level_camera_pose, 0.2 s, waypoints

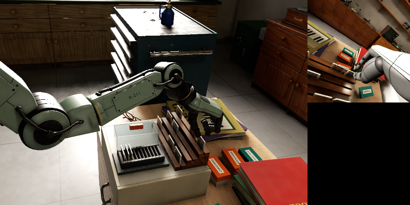R 198 529 723, 9 100 2, 98 -9 16, 4, tips 19 40 149, 21 73 150, 8 52 89, -13 48 80. Base. Camera 771, 3 51 86, 100 -7 0
R550632431509600502598491516004t500500500i500500500m500500500r500500500 B500500500

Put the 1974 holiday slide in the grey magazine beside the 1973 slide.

R550633431509600502598490515001t500502500i500497500
